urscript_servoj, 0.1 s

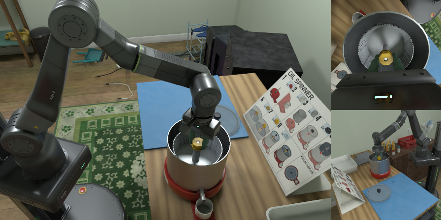R joints -24 41 73 0 66 -48, 590 171 1028, 0 0 -100, -95 30 0, 36. Torso joints 505. Base. Camera 649 -356 1688, -22 68 -70, 95 31 -1
servoj([-0.4276, 0.7151, 1.2766, 0.0044, 1.1496, -0.8411])
rq_move(171)
set_torso([0.505])
set_base([0.000, 0.000, 0.0000])

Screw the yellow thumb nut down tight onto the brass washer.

servoj([-0.4281, 0.7154, 1.2759, -0.0003, 1.1506, -0.3938])
rq_move(255)
